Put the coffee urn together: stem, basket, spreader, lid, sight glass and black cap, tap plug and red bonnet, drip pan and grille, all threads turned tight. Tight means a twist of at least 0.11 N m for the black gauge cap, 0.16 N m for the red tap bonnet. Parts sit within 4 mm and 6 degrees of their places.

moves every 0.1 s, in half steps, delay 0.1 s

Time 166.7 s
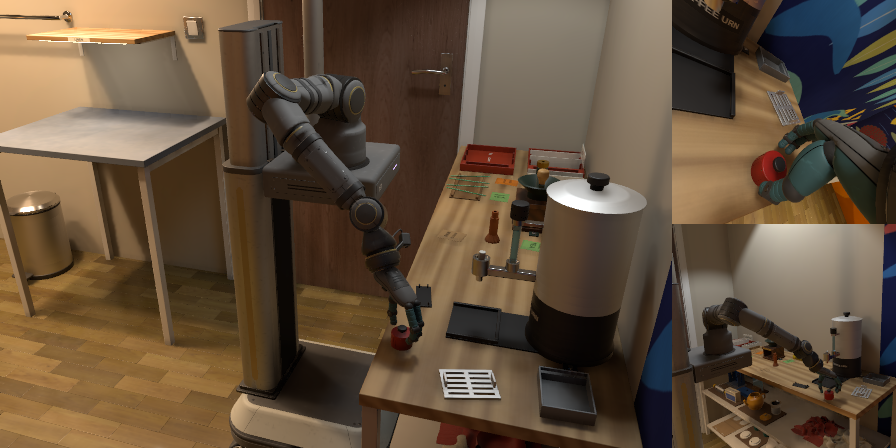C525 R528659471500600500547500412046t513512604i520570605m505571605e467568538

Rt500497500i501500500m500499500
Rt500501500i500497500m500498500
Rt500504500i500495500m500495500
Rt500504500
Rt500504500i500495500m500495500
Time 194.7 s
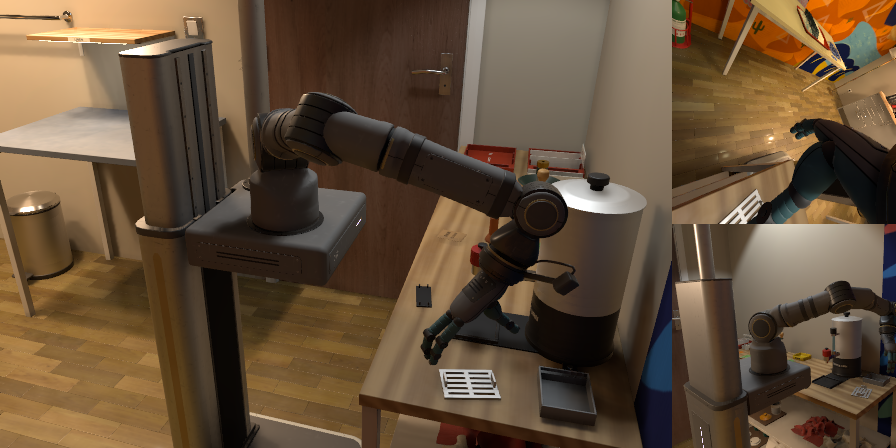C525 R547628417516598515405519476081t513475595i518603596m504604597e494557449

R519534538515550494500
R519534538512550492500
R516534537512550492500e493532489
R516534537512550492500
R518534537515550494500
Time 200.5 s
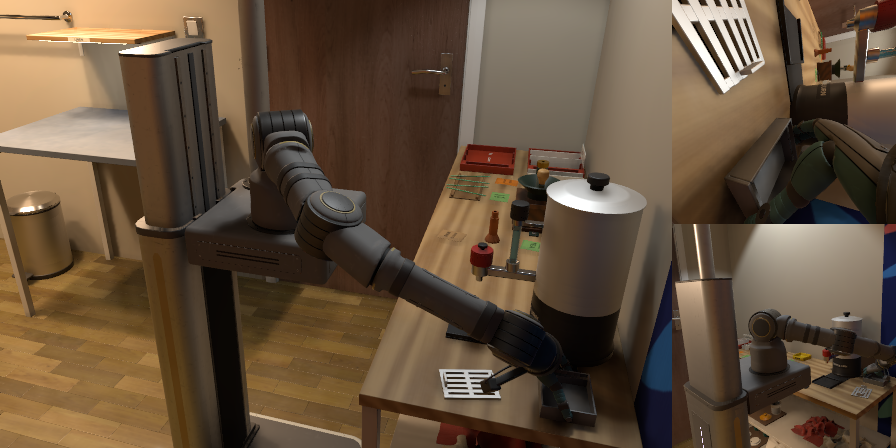C525 R590662433555582486525500597081t513480598i518596601m504592604e495594448

Rt500511504m500495501
Rt500509503m500494501
hold
R500498500
R501494502
R497480503
R492466508500498500500
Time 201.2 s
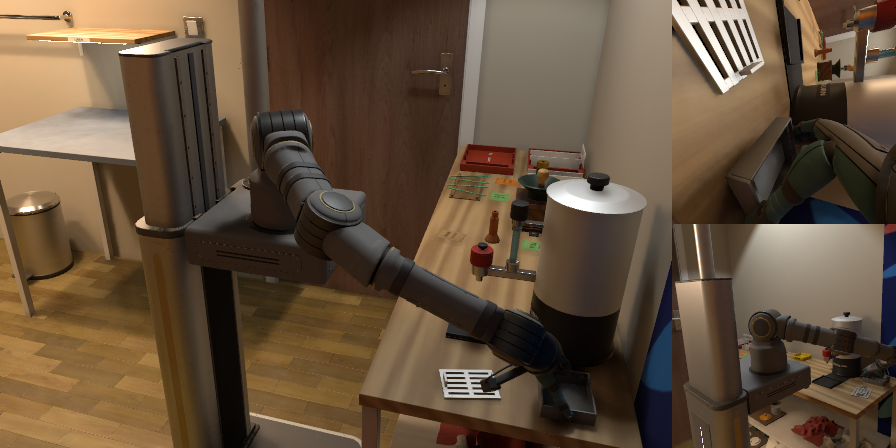C525 R590662433555582485525500597081t513484600i518595600m504592604e495594447

R470456527500496500500t499506502i499492503m500492501
R447452550500494500500
R424460572500494500500
R409468587502494499500
R404480596
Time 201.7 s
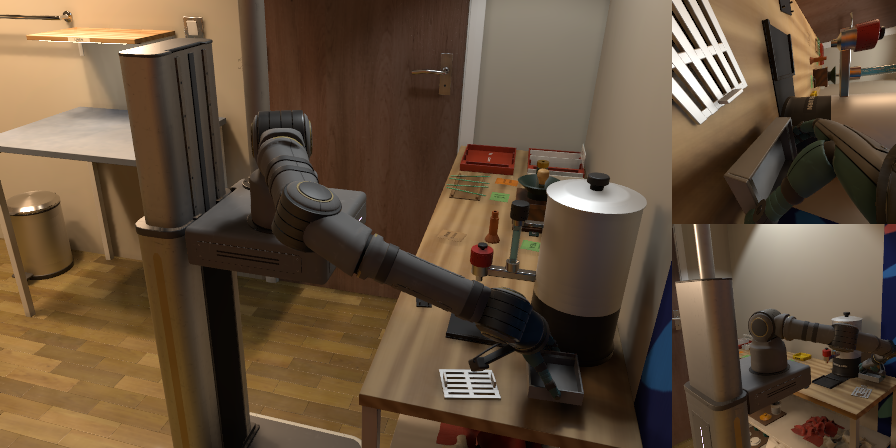C525 R584655439556582486523501597081t513483600i518595601m504592604e485588443

R403488603502496499500
R407496608
R412502613t498506501i500492503
R422506618
R434508623501502502500
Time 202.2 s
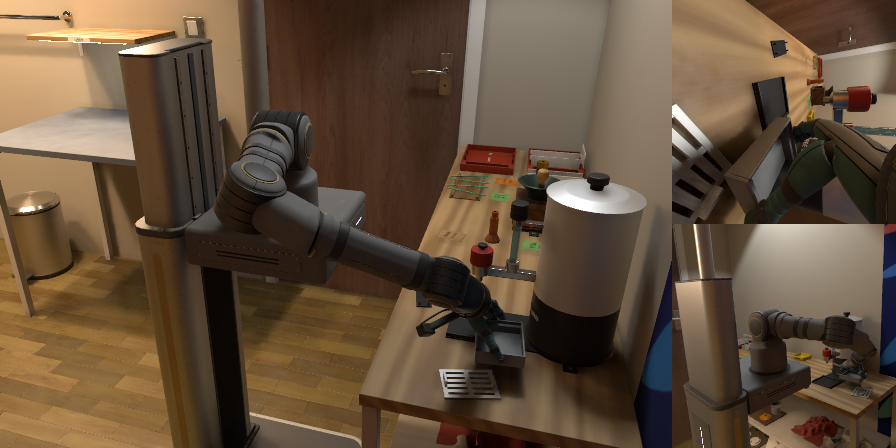C525 R565653460556582487521500598081t513483600i518594601m504592604e464578442

R462508626502506501500
R490506625502510501500
R516508605502512499500
R532510578500512500500
R533512545
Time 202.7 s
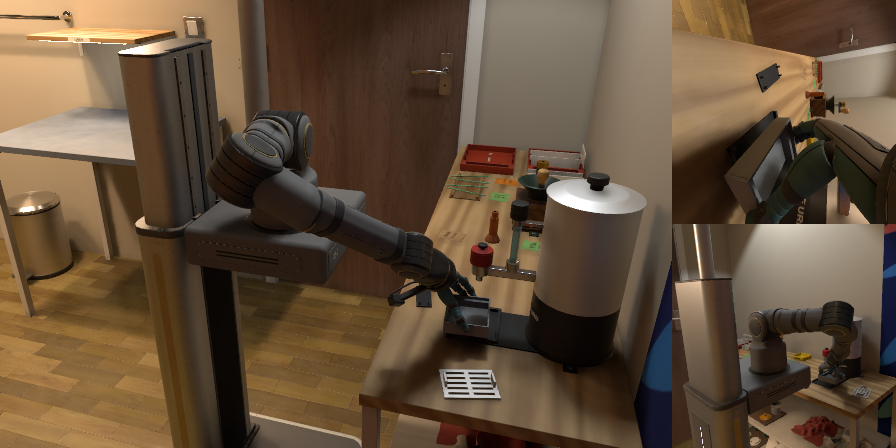C525 R559654481555582485525500597081t513484600i518594601m504592604e468569442

R527514522500506500500
R518512505t498504501
R510510499
hold
hold
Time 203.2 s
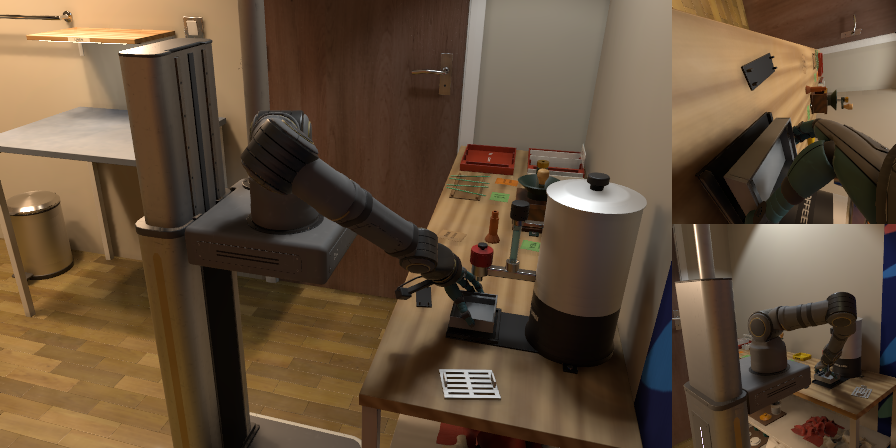C525 R564657486555582483529500596081t513483599i518594601m504592604e479566443

R502502499
hold
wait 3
R497500503501498504500
R493502504504498507500
R493508504
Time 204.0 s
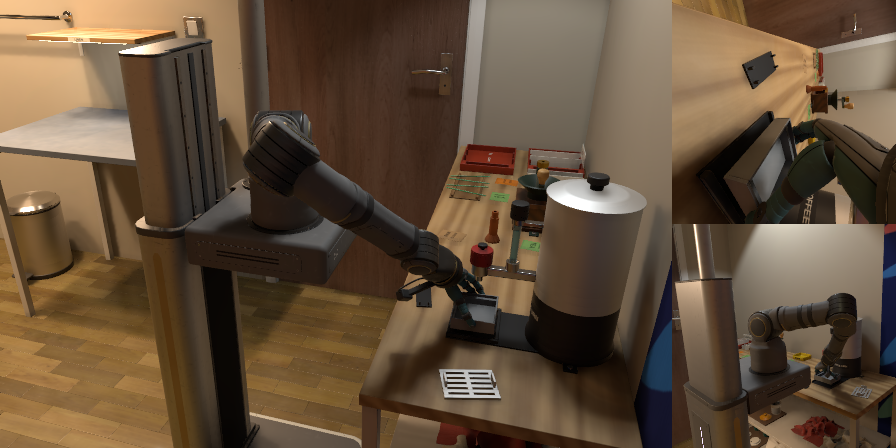C525 R564657486554582483529500596081t512483599i518594601m504591604e479566443

R494514502507498502500
R498518501506498500500
R501516498
R507510496504500499500
R509504495
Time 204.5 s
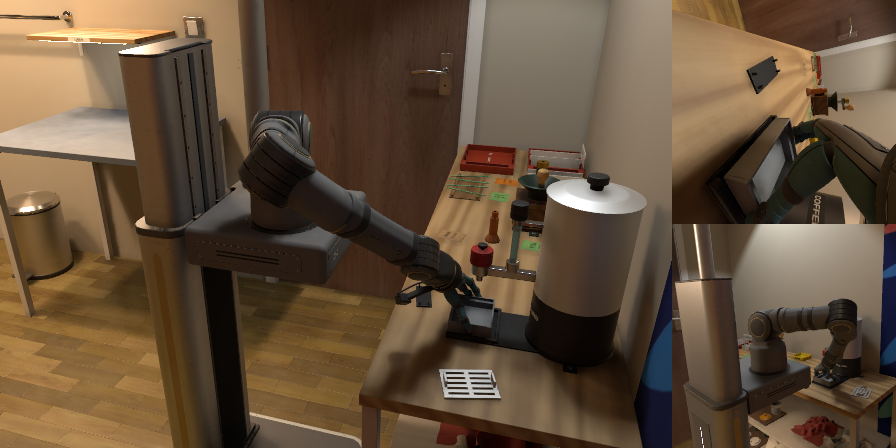C525 R563660487553584487528497596081t512483599i518594601m504591604e477571442

hold
R506500498
hold
hold
hold
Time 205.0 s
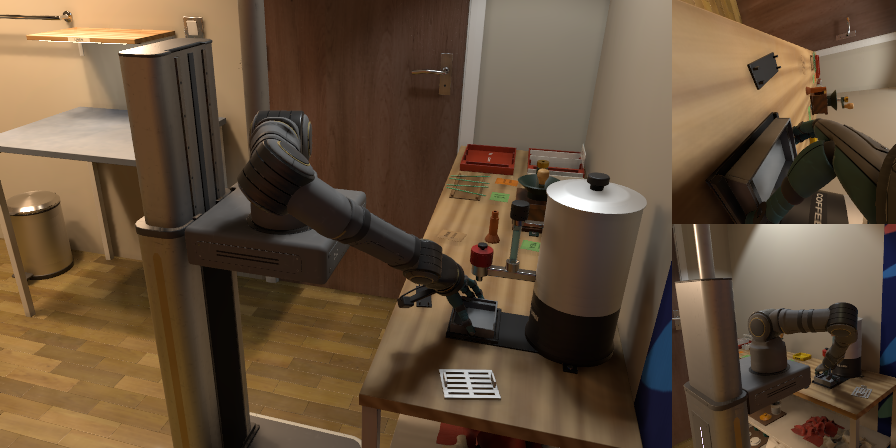C525 R565660486553584488528496596081t512483599i518594601m504591604e477573442

Rt499504502i500495502m500494501
Rt500501501i500498501m500498501
Rt500500499i500501500m500501500
Rt500500499i500501499m500502499
Rt499499499i500501499
Rt500498499i500502498m500502498
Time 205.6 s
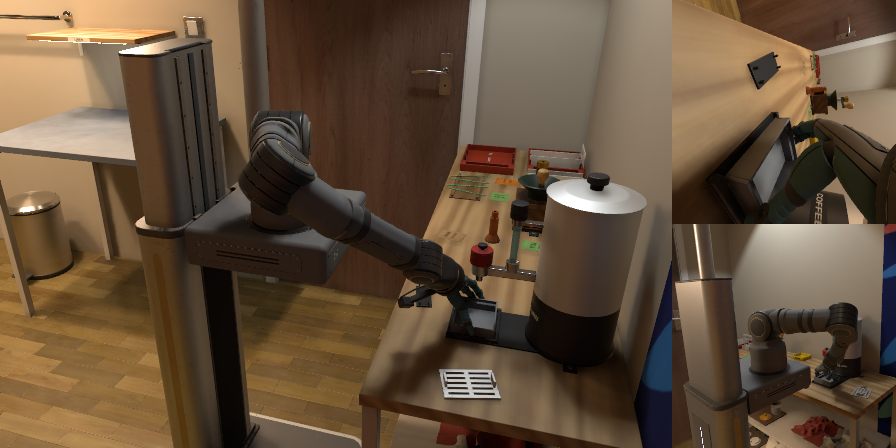C525 R565660486553584488528496596081t513481598i518596600m504594604e477573442

Rt499495497i500505497m500506496
Rm500507495
Rt500498499m500506496
Rt501500500
R500498500
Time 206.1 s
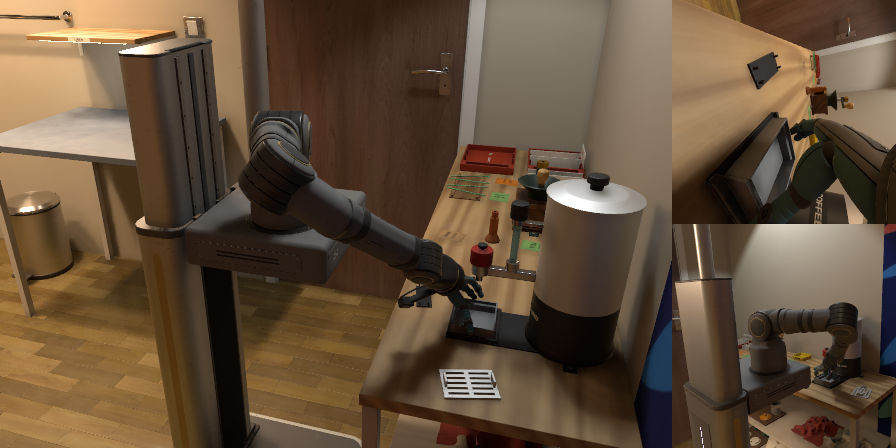C525 R565660486553584488528496596081t512477596i518600597m503601598e477573442

R496486501
R488470501i500501500
R470450496
R451434488500498500500t500502502i500498502m500498502
R435424468t500505503i500495503m500496503
R428422449500496500500t500505503m500496503
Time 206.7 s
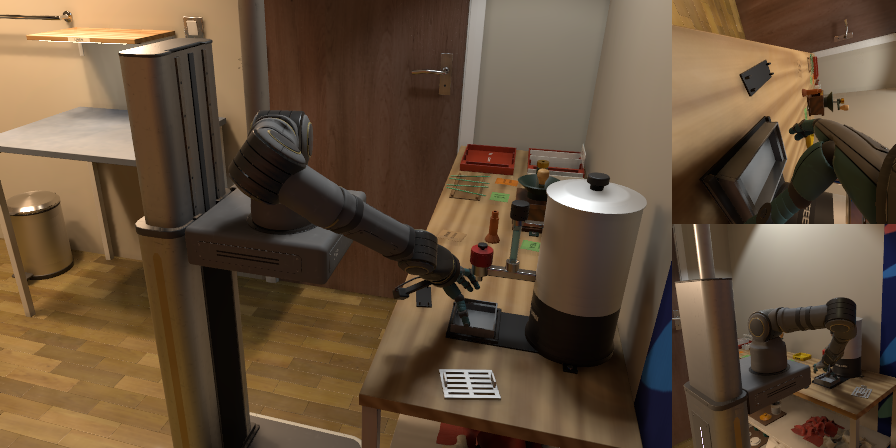C525 R561654486553584487528496596081t513477596i518601597m503601598e473568442

R429422430i500496501m500499500
R436422418t500499500i500499501m500498501
R448424415500500500500t500501500m500499500
R459430416501502502500t500503500i500497501m500497501e423488535
R469442432t500501500i500499500m500500501e448486529
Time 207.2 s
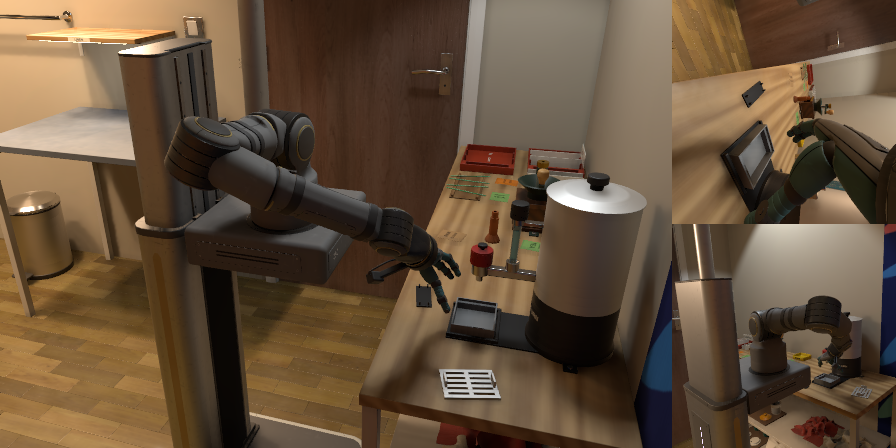C525 R548638472554584488527496596081t513482599i518596600m504597601e446565449

R476456449500502500500
R486472471i500502499
hold
R498496494
hold
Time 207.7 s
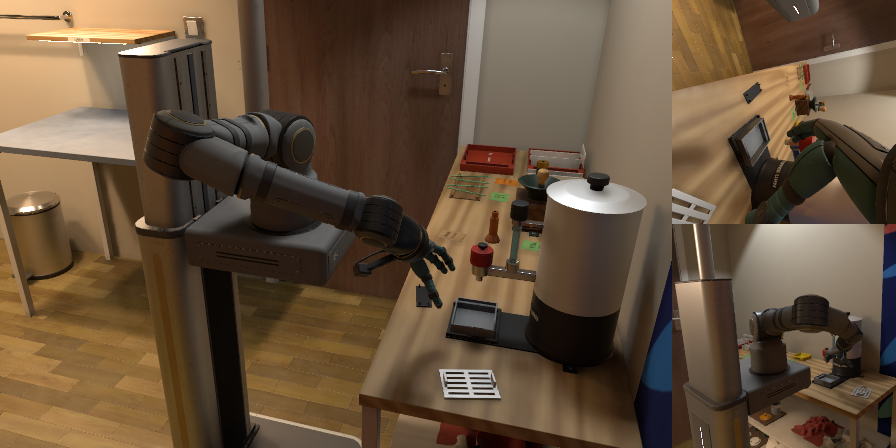C525 R544631464553584488528496596081t513483599i518596600m503597602e441564452

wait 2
R502500499
R507502494493498496500
R512506484481492491500
R523512471466484480500e511498495
R534514458449474470500e514498492
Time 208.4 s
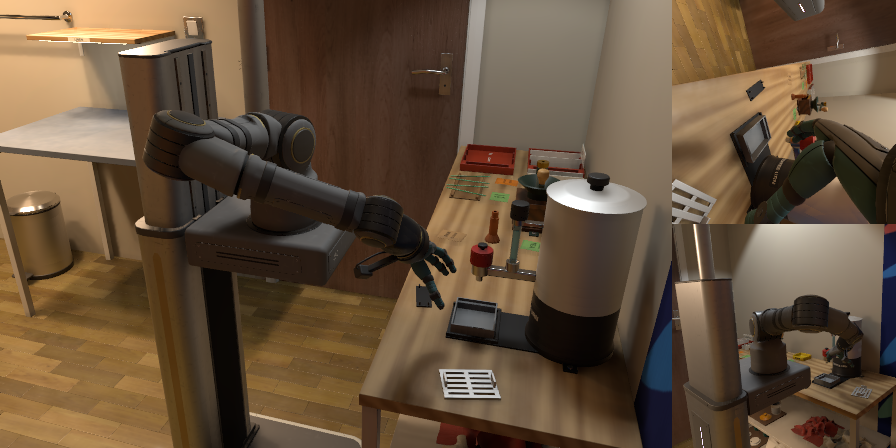C525 R545632462557580483525502597081t513483599i518596600m503597602e442564451

R545516444429464461500e522496490
R555512435409454454500e522502488
R564506429391444449500e527500486
R570496429375434445500e529500486
R575486432358422443500e540492485
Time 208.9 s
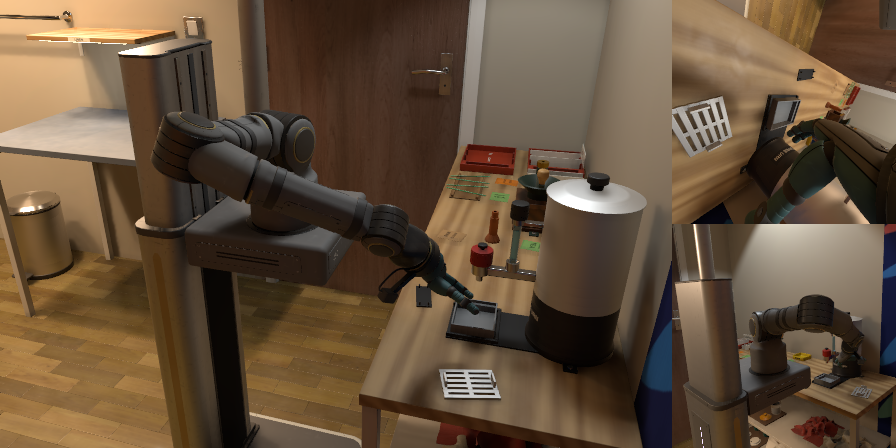C525 R556633450584544468504553585081t513483599i518596600m504597602e446564449

R576478438340412444500e548484485
R573474447322400447500e554480485
R566476459303388452500e569466488
R551484476290374457500e578456491
R533494491283364465500e587442499
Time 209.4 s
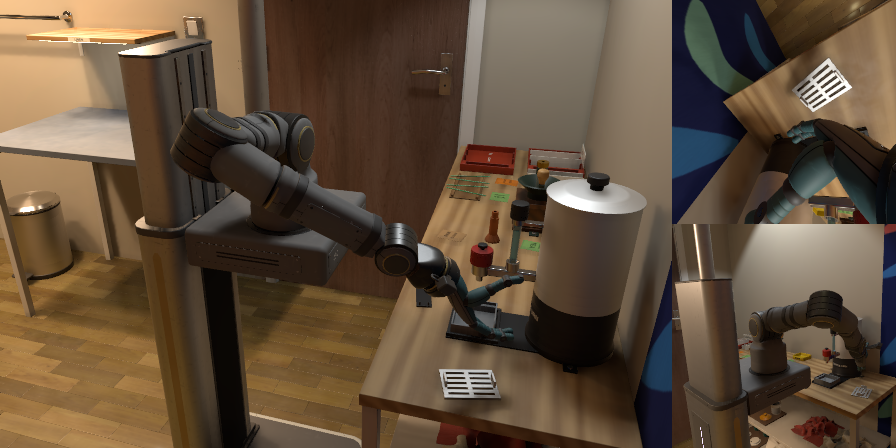C525 R570627441599495515507599486081t513483599i518596600m504597602e457561446

R512504507289354472500e589438507
R490516517301350477500e582440513
R470524519319350483500e576446519
R452530515339354487500e568448523
R439530506363364491500e561452525
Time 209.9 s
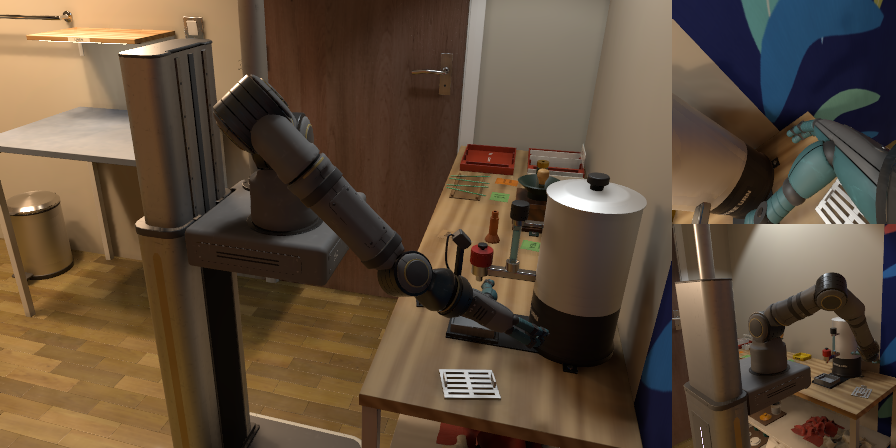C525 R567632445550549571572523434081t513483599i518596600m504597602e472550448

R437526496385378498500e550458526
R439520488409396500500e541466522
R448514483432416502500
R461508486454440504500
R477504490474464503500
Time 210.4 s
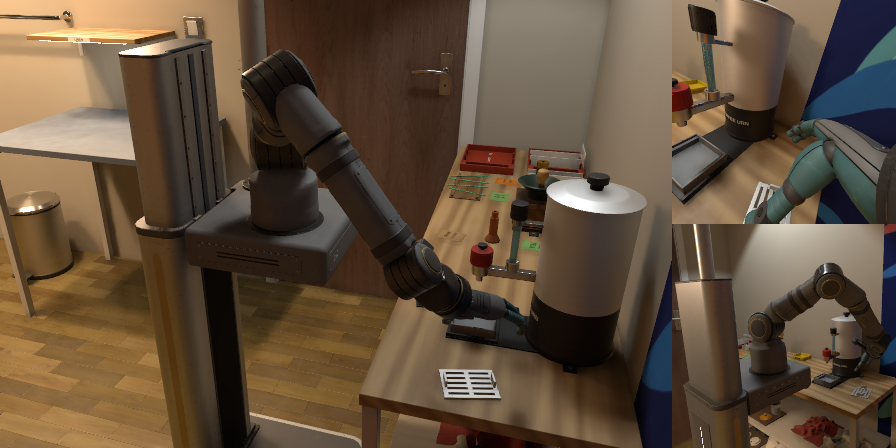C525 R556637443510586550599496486081t513483599i518596600m504597602e479544452

hold
hold
R499500498
hold
hold
R502502499
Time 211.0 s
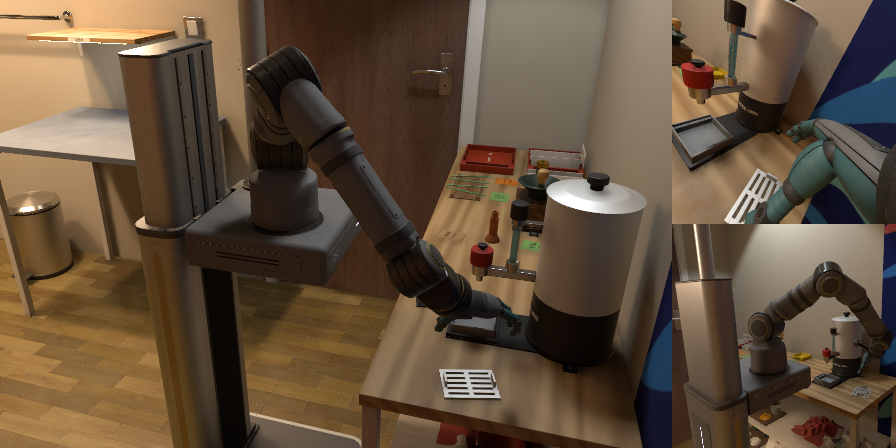C525 R553637442504590544600497498081t513483599i518596600m503597602e480543453

R502514499
R500530500
R500554500
R500572500
R502578499
R502572499498500501500
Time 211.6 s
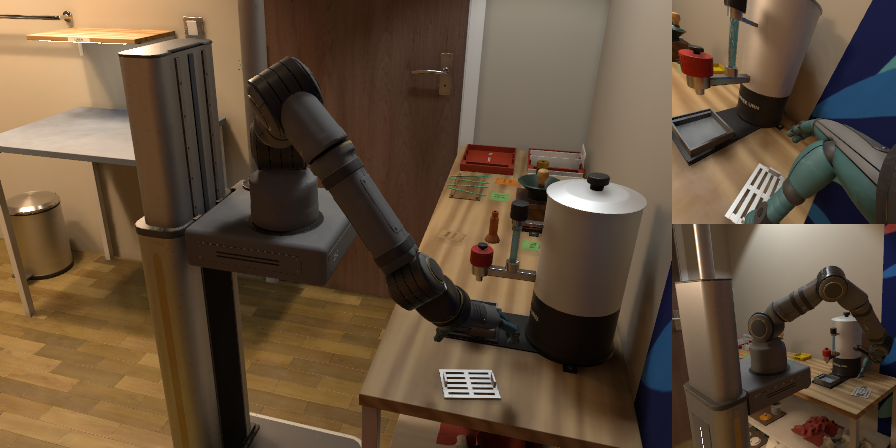C525 R553645442504590544600497498081t513483599i518596600m503597602e481550449

R501558502
R501542502
R500528500
R500516500
R500510500
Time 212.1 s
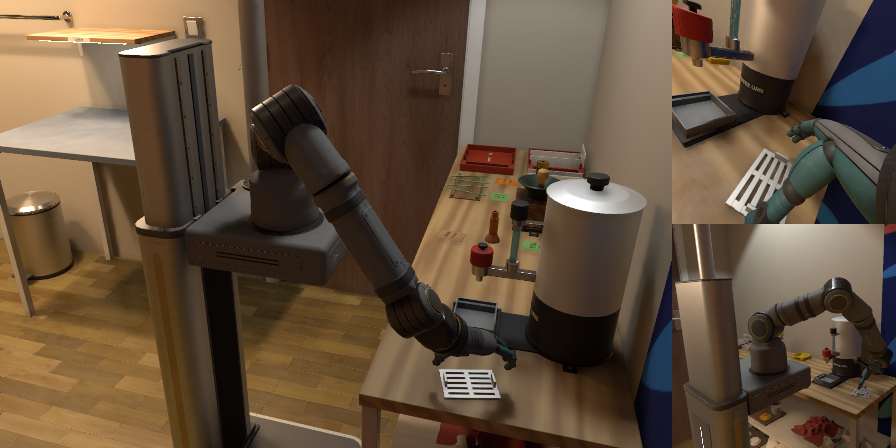C525 R553654442504590544600497498081t513483599i518596600m503597602e482555447

hold
hold
hold
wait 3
R502514499
R502526499t500502501i500499501m500498501
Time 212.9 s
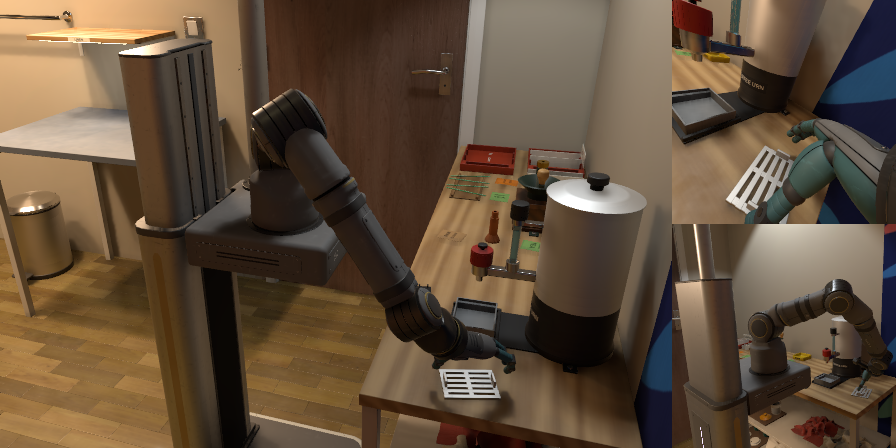C525 R553656442504590543600497498081t513483599i518596600m504597602e482556446

R502536499i500499500m500497500
R500536500t500511504i499494502m500494501
R500526500t500501500i500499500m500499500
Rt500510503i500494502m500496501
Rt500519504i500488504m500493502
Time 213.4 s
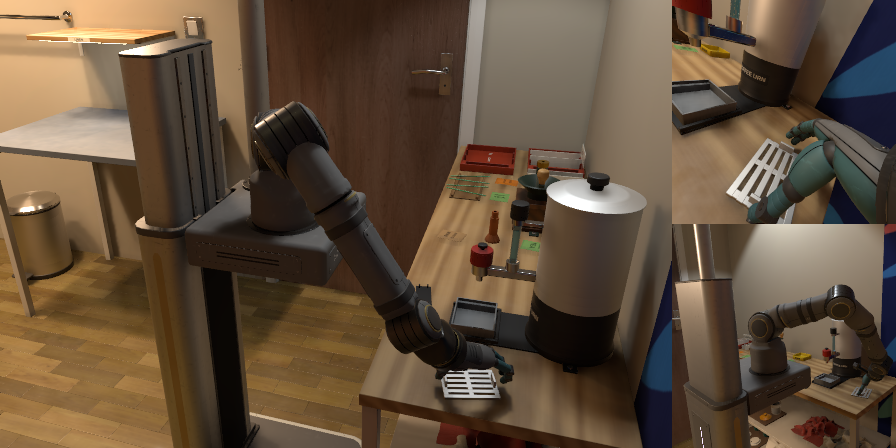C525 R553661442504590544600497498081t513489602i518592601m504593602e483561445

Rt500496499i500504499m500500501
Rt500489497i500509497m500499502
Rt500492497i500490503m500506497
Rt500510502i500478506m500500498
Rt500499500i500501500m500498501
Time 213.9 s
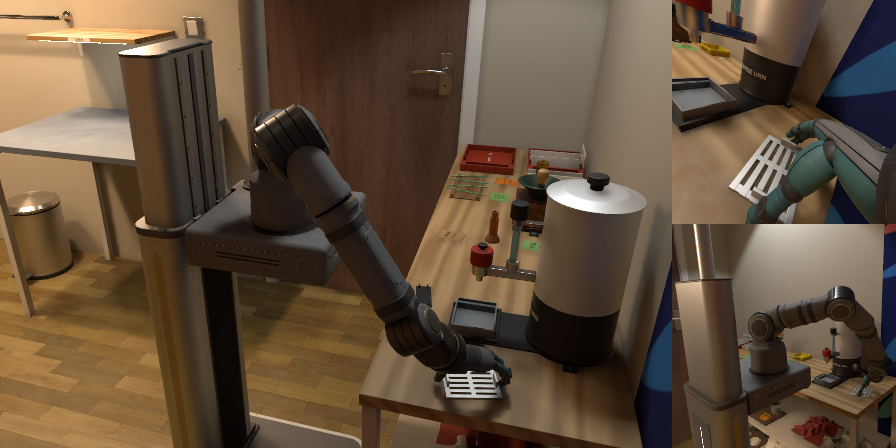C525 R553662442504590543600497498081t513486601i518592602m504591604e483561445

Rt500498500i500511496m500498502
Rt500495498m500499502
Rm500497501
Ri500502499m500496501
Ri500502500
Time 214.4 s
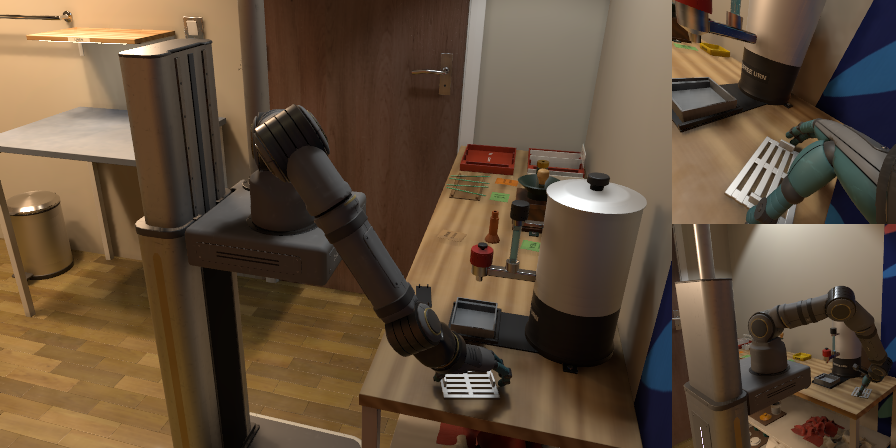C525 R553662442504590543600497498081t513485601i518594601m504589605e483561445

Rt500499499i500502499m500494500
Rt500499500
Rm500495500
Rm500494500
hold
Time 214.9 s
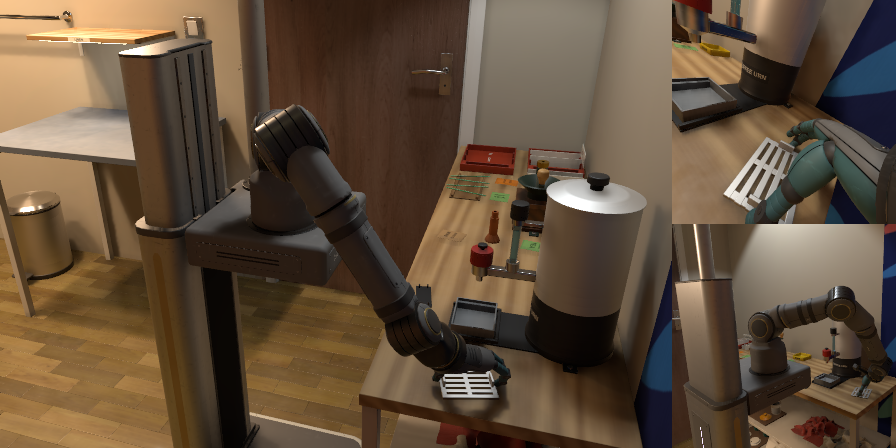C525 R554662442504590543600497498081t513484600i518596600m504583605e483561445

Rm500495501
Rm500495501
Rt500505502i500498501m500498500
Rt500517504i499491503m500495499
Rt500529505i499484504m500491499
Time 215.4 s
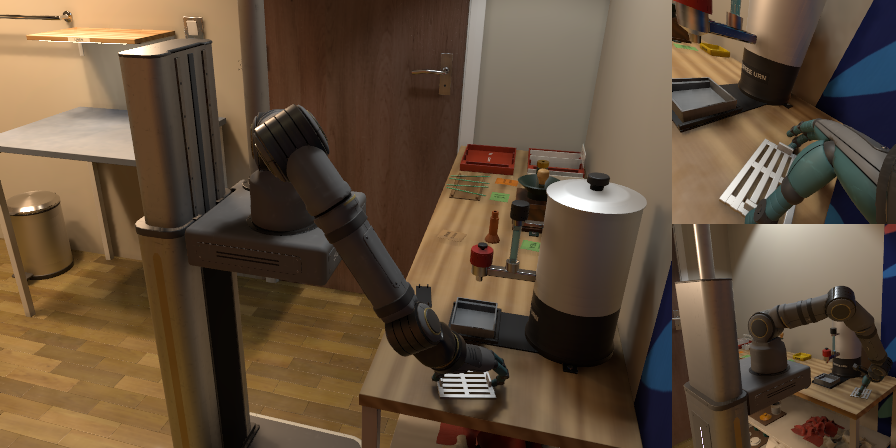C525 R553662442504590543600497498081t513485601i518595601m504579605e483561445

Rt500529504i499484504m500487499
Ri500485503m500478498
Rt499529503i500486503m500476497
R500500500t499534502i500482504m500471496
R500498500t499536502m501473496
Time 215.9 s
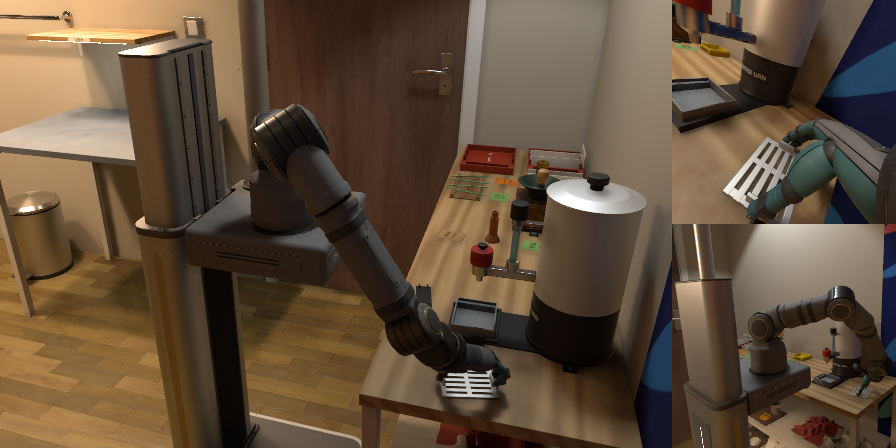C525 R554662442504590543600497498079t514490603i517582605m503581605e483561445

hold
R501494502t498537502i500486502
R501482504502502501500
R502468506503506505500
R502462514506516513500
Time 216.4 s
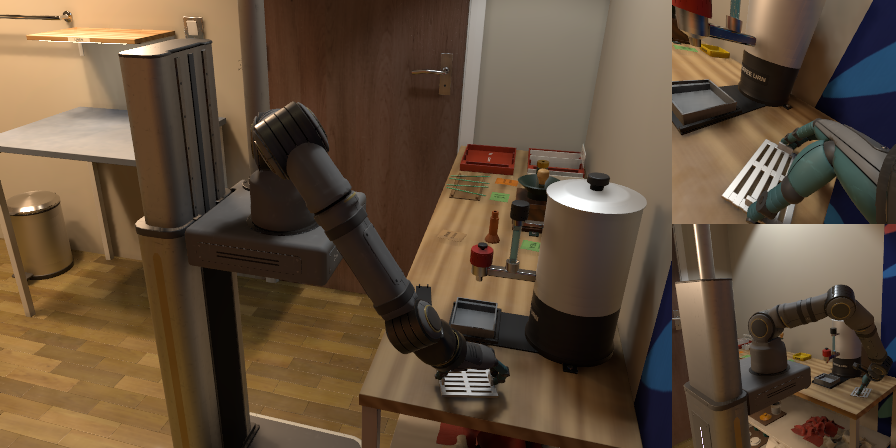C525 R553660442504590544600498497078t513489603i518580607m504580606e483559445

R502462522507524519500
R504464530509532525500
R504468536509538527500
R504472536510542528500
R502476539508542529500
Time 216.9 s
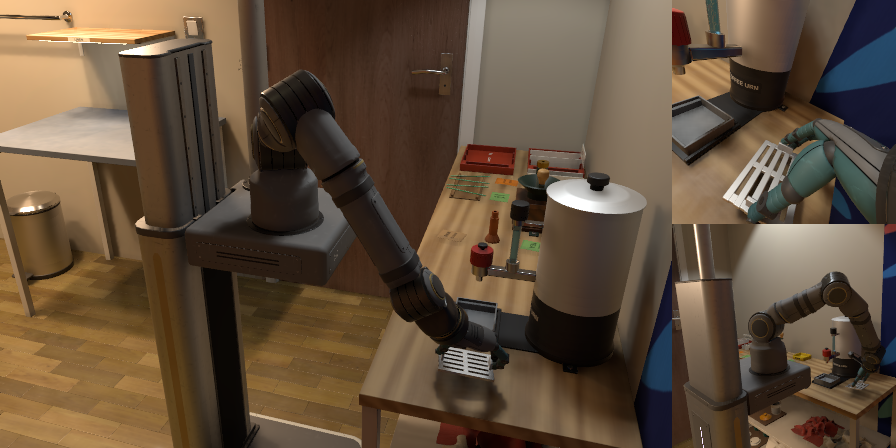C525 R554654447500588548597511480078t512489603i518580607m504580606e485550449

R502480539507544527500
R502482539505544526500
R502484539502546524500
R502486539500546523500
R503488541498546523500
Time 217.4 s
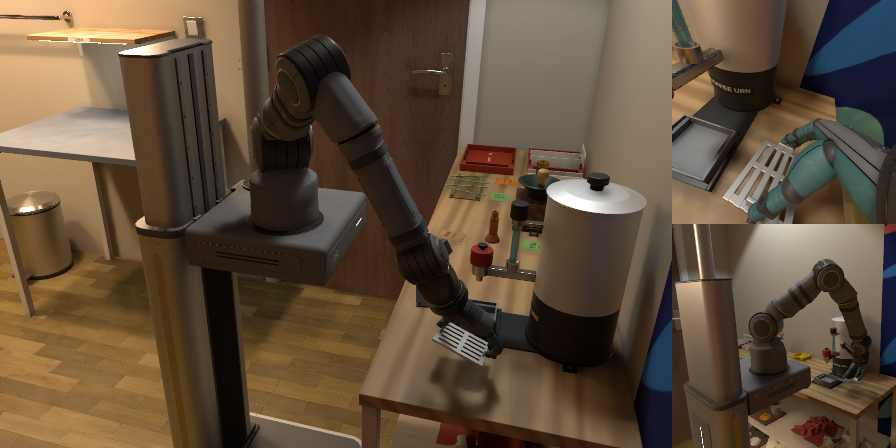C525 R554650455500586551582529451078t512489603i518580607m504580606e492538460

R503490541496546522500t500538502i499488501m500475496
R503492541495546518500
R503492541492548517500
R501494541489548513500
R501494541487548512500
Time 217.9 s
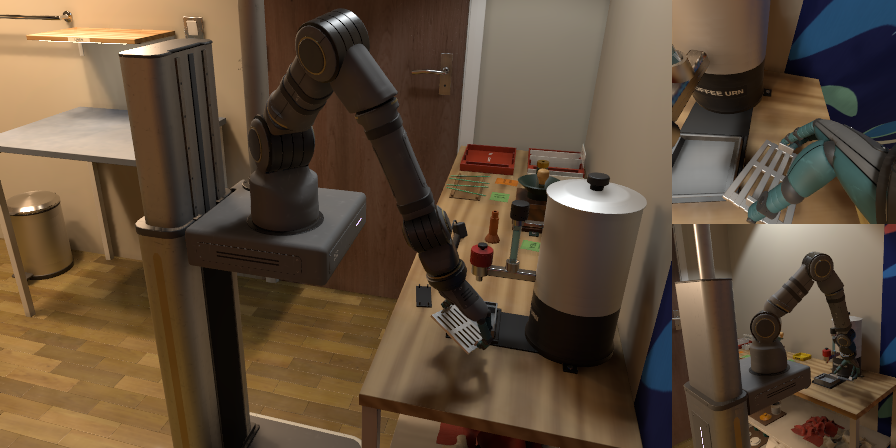C525 R555648463505588547559536428078t512489603i517581607m503580606e499530471

R501494543486548508500
R503496541483548507500e520486544
R503498543482548503500e519492532
R503500543480548501500e521498525
R503500543479546497500
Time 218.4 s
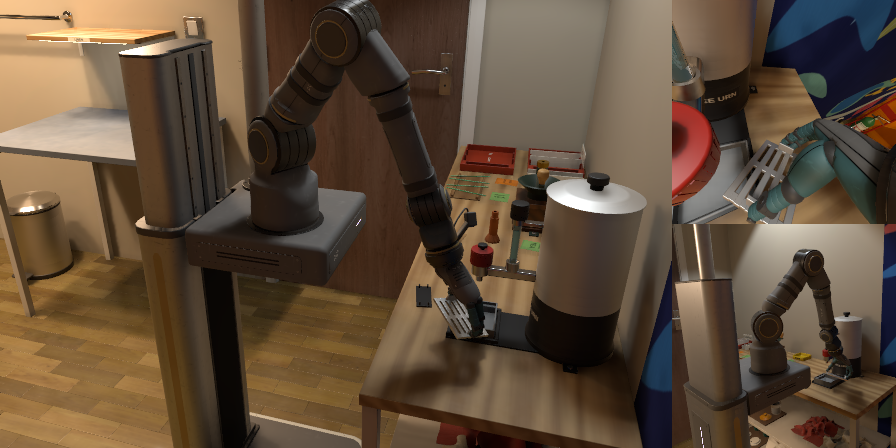C525 R556648470515593535531529409078t513489603i517581606m503580606e503527480

R505500540478546496500
R505500540477544492500
R507500540475544490500
R509502541474542486500t499536502m501474496
R511504541473540483500
